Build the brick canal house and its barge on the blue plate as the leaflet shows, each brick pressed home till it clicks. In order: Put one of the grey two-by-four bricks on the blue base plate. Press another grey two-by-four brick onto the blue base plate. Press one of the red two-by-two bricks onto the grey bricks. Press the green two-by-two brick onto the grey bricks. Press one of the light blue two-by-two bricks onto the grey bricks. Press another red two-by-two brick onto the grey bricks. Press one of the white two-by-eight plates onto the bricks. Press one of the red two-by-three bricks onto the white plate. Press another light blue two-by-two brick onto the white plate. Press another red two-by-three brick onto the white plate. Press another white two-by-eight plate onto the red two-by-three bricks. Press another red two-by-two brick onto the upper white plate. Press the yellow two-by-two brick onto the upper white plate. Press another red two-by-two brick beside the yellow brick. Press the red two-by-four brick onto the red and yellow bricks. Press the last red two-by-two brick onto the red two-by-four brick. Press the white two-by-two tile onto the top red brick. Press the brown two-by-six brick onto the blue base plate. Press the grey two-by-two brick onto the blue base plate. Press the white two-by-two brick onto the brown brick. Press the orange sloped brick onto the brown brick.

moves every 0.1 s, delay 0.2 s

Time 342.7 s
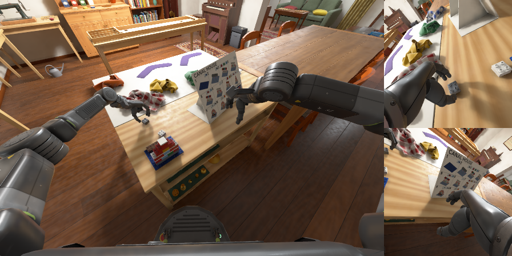C551 R545589348500600500481500598076t515502625i524593626m506592625r490540566l478539560e621547288 L432636386515598490443500418045t515483624i524424625m506424625r490460566l479461560e399575296 E499548

L500505500t500496500i500505500m500504500
Lt500496500i500505500m500504500
L500500499t500496500i500505500m500504500
Lt500496500i500505500m500504500
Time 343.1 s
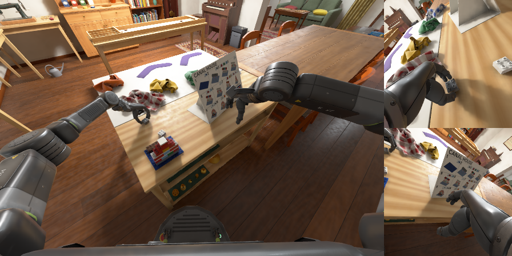C551 R545589347500600500481500598076t515502625i524593626m506592625r490540566l478539560e621547288 L432639386515598491443501418035t515479624i524430625m506429625r490460566l479461560e400575297 E499548

Lt500496500i500505500m500504500
Lt500501500i499500500m500504500
Lt500494499i499504499m500502499
Lt502479494i499510497m500507497r500500497l500500498
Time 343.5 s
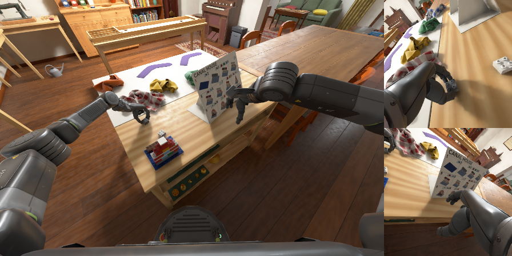C551 R545589348500600500481500598076t515502625i524593626m506592625r490540566l478539560e621547289 L432639386515598491443501418030t515478625i524433626m506433625r490460566l479461560e400575297 E499548

Lt503466488i498517495m500513495
L500497499t504463485i498519493m499516493r500500497l501500497
L501488499i497520493m499517493r500500497
L502478498r500500497l501500497
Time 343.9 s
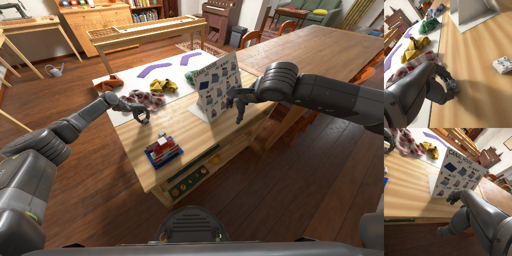C551 R545589347500600500481500598076t515502625i524593626m506592625r490540566l478539560e621547288 L431638386515598491444500417026t515474624i524434625m506433625r490460563l479461557e400575297 E499548

L508473490500502500500r500500497
L515474479500504500500r500500497l500500498
L524480469500506500500r500500497l500500498
L530488462500507500500
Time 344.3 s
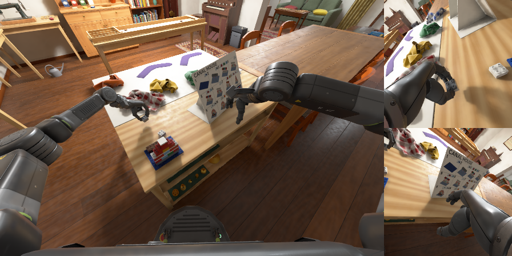C551 R545589347500600500481500598076t515502625i524593626m506592625r490540566l478539560e621547288 L435629382514599490441501419026t515474624i524434625m507433625r491460560l479460555e394571294 E499548

L533495458499508500500t505465486r499499498l500499498e484495485
L534496457499508500500e487495488
L535497458500508500500e489496489
L535499458500508500500r500499499l500499499
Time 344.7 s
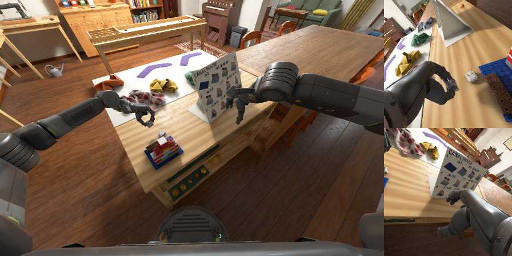C551 R545589348500600500481500598076t515502625i524593626m506592625r490540566l478539560e621547289 L448626365512599489433500426026t515474624i524434625m507433625r490459557l479460552e387569287 E499548

L534500458499508499500
L532503459499508499500
L528509464500507500500r500498499
L523515471500505500500
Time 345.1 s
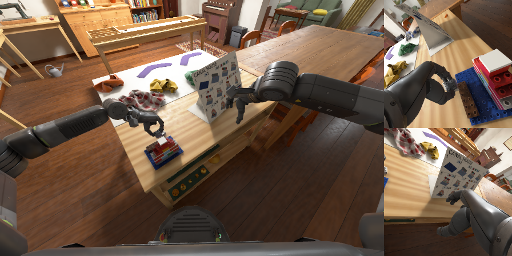C551 R545588348500600500481500598076t515502625i524593626m506592625r490540566l478539560e621547289 L464627346511599487424500435026t515474624i524434625m507433625r490458556l478459551e384569284 E499548

L513516484
L505514494
L501509499
L500505499500501500500
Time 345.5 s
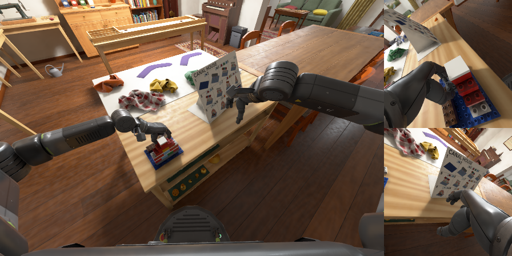C551 R545589348500600500481500598076t515502625i524593626m506592625r490540566l478539560e621547289 L468633340511599487422500437026t515474624i524434625m507433625r490457556l478459551e384572283 E499548

hold
hold
hold
hold
hold
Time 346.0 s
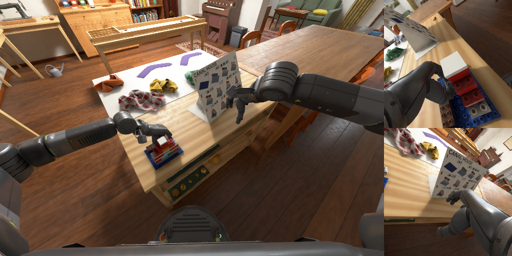C551 R545589348500600500481500598076t515502625i524593626m506592625r490540566l478539560e621547289 L468635340511599487421500438026t515474624i524434625m507433625r490457556l478459551e385573284 E499548

hold
L501500497500499500500
L503500495500498500500
L504501494
L504502496
L502503497
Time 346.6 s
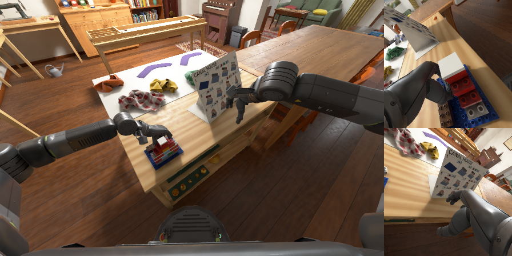C551 R545589348500600500481500598076t515502625i524593626m506592625r490540566l478539560e621547289 L470635339511599487423500437026t515474624i524434625m507433625r490457556l478459551e385573283 E499548

L501503498
L500502498
L499500499
L498500498
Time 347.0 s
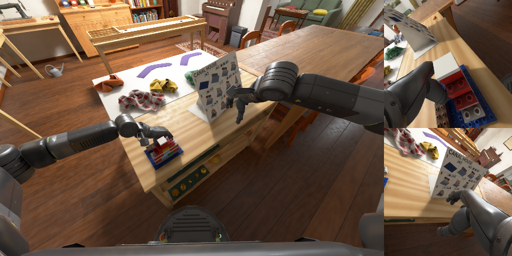C551 R545589348500600500481500598076t515502625i524593626m506592625r490540566l478539560e621547289 L470636338511599487423500437025t515474624i524434625m507433625r490457556l478459551e385574283 E499548

L498500498
L498500498
L498500498
hold
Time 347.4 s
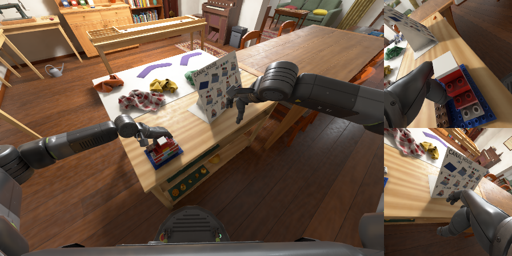C551 R545589348500600500481500598076t515502625i524593626m506592625r490540566l478539560e621547289 L469636338511599487422500437026t515474624i524434625m507433625r490457556l478459551e385574283 E499548

L499502498
L500506499e501499501
L500510499
L500511498
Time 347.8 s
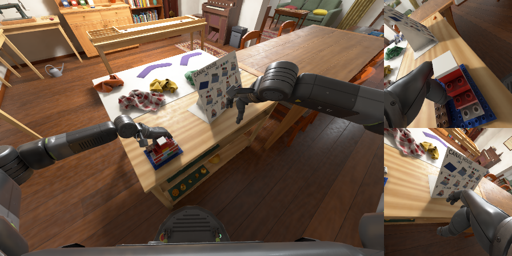C551 R545589348500600500481500598076t515502625i524593626m506592625r490540566l478539560e621547289 L469637338511599487423500437025t515474624i524434625m507433625r490457556l478459551e384574283 E499548

L499511498
hold
L499511498
hold
hold
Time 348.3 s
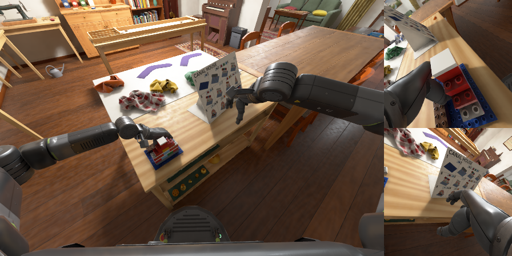C551 R545589348500600500481500598076t515502625i524593626m506592625r490540566l478539560e621547290 L469638339512599488423501437025t515475624i524435625m507434624r490457556l478459551e385574284 E499548

L499506499t502481494i499510497m499508497
L500501499t500499500i500501500m500501500
L500500500t500501500i500499500m500499500
L500498499t500501500i500498500m500499500
L500489499t500501500i500498500m500498500
L499477501501499500500t500502500i500498500m500498500
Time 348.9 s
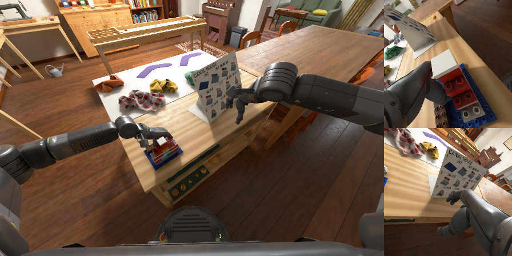C551 R545589348500600500481500598076t515502625i524593626m506592625r490540566l478539560e621547289 L469638338511598486422500437029t515477624i524433625m507433625r490457556l478459551e385574283 E499548

L496470511502496501500t500508500i500492500m500491500r500502504l500501502
L492470522504492503500t500511500i500487500m500487501r500501504l500502505
L488477533505488505500m500490501r500502507
L485487539506485507500t500504500m500495500
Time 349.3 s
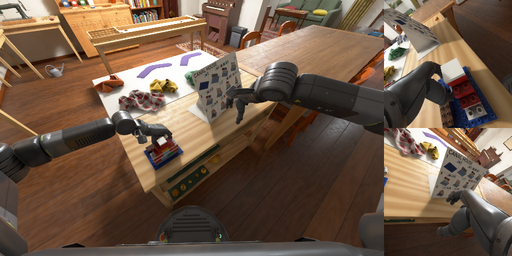C551 R545589348500600500481500598076t515502625i524593626m506592625r490540566l478539560e621547289 L468629341510599489425500434040t515482624i524427625m507426625r490458558l478459552e384570284 E499548

L485499539506485507500r500500503l501500502e509497513
L488508533505488506500r500500502e510501512
L493513519503493504500r500500502l500500502e508505507
L497513507l500500502e504506502
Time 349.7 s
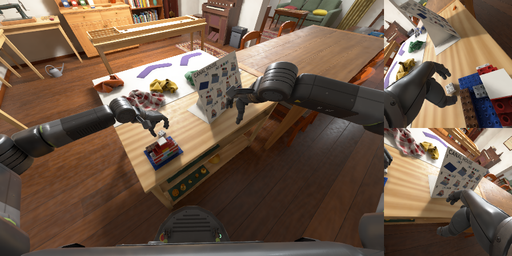C551 R545589348500600500481500598076t515502625i524593626m506592625r490540566l478539560e621547289 L462625357502600498440500420055t515488624i524419625m507419625r490459563l479461557e388568289 E499548

L499510500r500500502e501504500
L500505499501500500500
hold
hold
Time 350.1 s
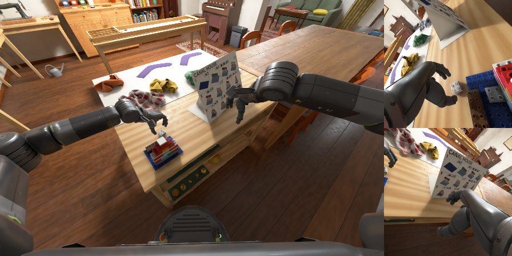C551 R545588347500600500481500598076t515502625i524593626m506592625r490540566l478539560e621547289 L460630361500600500443500418055t515488624i524419625m507419625r490459566l478461559e389570289 E499548

hold
L500507500500502500500t500495500i500505500m500505500
L501515501500505500500
L501518501500505500500t500495500i500505500m500505500
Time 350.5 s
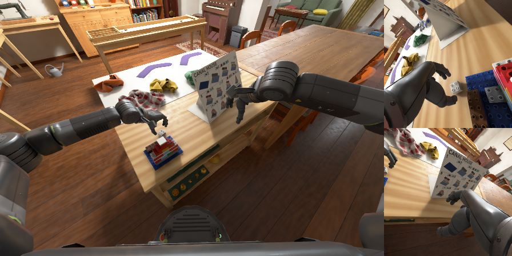C551 R545588348500600500481500598076t515502625i524593626m506592625r490540566l478539560e621547289 L461633361500600500442500419050t515486624i524421625m507421625r490459566l479461559e389570289 E499548

L501514501500503500500t500496500i500505500m500505500
L500509500t500496500i500505500m500505500
L500505499t500496500i500505500m500505500
L499502499t500496500i500505500m500505500
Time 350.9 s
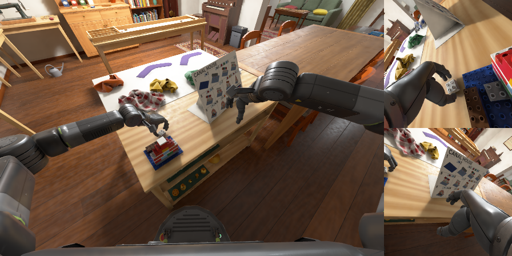C551 R545588347500600500481500598076t515502625i524593626m506592625r490540566l478539560e621547289 L461638362500600500439500421040t515481624i524427625m507427625r490459566l479461559e391573290 E499548

Lt500496500i500505500m500505500
Lt500496500i500505500m500505500
L500499499t500496500i500505500m500505500
Lt500499500i499501500m499500500
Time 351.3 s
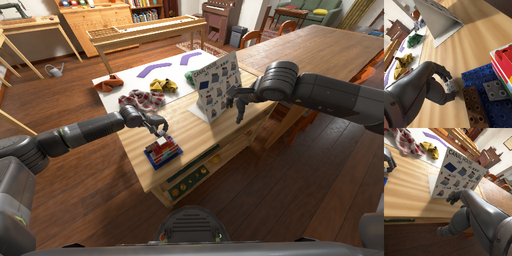C551 R545588348500600500481500598076t515502625i524593626m506592625r490540566l478539560e621547289 L461639362500600500439500421029t515477625i524433626m507433625r490459566l479461559e391573290 E499548

Lt501486497i499506498m499505498r500500498l500500499
Lt502472491i498513496m499511495r500500497l500500497
Lt504463486i498518494m500517493l501500497
L500497499t504465486r500500497
L500490499t504465486i497520493m499518492r500500497l501499498
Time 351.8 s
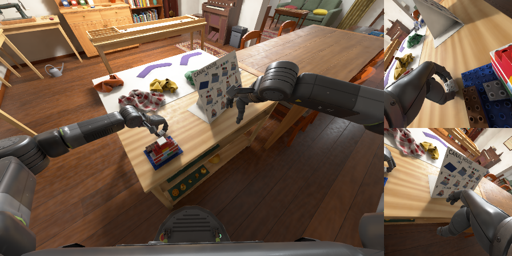C551 R545588348500600500481500598076t515502625i524593626m506592625r490540566l478539560e621547289 L461639362500600500439500421026t515475624i524434625m506434625r490459564l478461557e391573290 E499548

L500480498l500499498
L499472491500504500500r500500497l500500498
L499470481500508500500l500500498
L498474470500512500500r499500497l500499498
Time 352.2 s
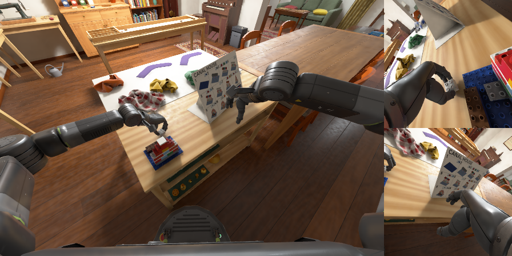C551 R545588347500600500481500598076t515502625i524593626m506592625r490540566l478539560e621547289 L461634361500600500438500421026t515474624i524434625m506434625r490459561l479460555e389570289 E499548

L498483463500515500500
L498495467500514500500e486492484
L499506475500510500500r500499498l500499498
L500510486499505500500
